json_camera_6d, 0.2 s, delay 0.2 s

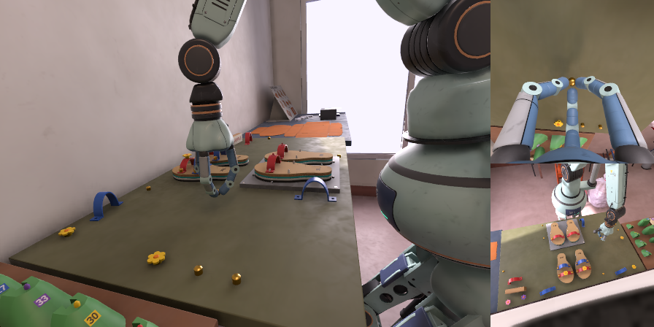R -63 55 529, 7 95 29, 73 15 -67, 10, tips 0 -15 146, 12 7 147, -9 6 145. Base. Camera 254, -8 -95 -29
{"arm": {"position": [-0.063, 0.055, 0.529], "rotation": [0.682, -0.260, 0.683, 0.728, 0.150, -0.669], "gripper": 0.010, "thumb": [0.000, -0.015, 0.146], "index": [0.012, 0.007, 0.147], "middle": [-0.009, 0.006, 0.145]}, "base": [0.000, 0.000, 0.000]}

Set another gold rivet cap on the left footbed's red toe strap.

{"arm": {"position": [0.013, 0.017, 0.598], "rotation": [0.735, -0.255, 0.628, 0.673, 0.165, -0.721], "gripper": 0.007, "thumb": [0.000, -0.013, 0.145], "index": [0.010, 0.005, 0.146], "middle": [-0.009, 0.006, 0.145]}, "base": [0.000, 0.000, 0.000]}
